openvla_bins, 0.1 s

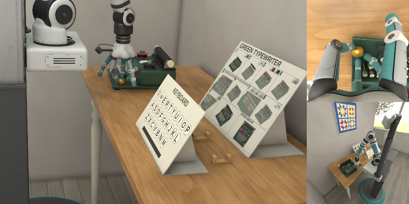R -131 -99 1877, -6 94 33, 62 -22 75, 36, tips 0 -26 146, 94 -31 143, 15 21 145, -15 21 146, -95 -31 143. Base. Camera 580, 7 -94 -33

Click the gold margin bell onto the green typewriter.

128 127 128 128 128 128 65 128 127 128 130 127 127 128 129 128 128 128 128 127 127 127 128 128 128
